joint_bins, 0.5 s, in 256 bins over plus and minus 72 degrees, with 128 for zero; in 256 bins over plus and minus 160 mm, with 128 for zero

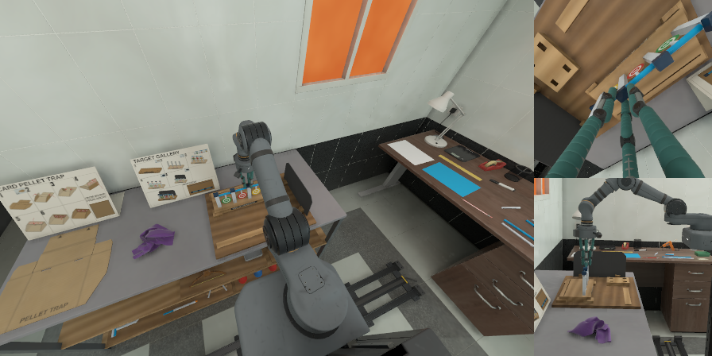R joints -6 5 57 76 -15 55 -16, 670 19 163, 0 0 -100, -3 100 0, 25. Torso joints 885. Base. Camera 15 142 919, 64 -23 -73, -34 -94 0

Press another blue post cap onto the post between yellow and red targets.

128 128 129 128 128 127 128 73 128 128 128 128
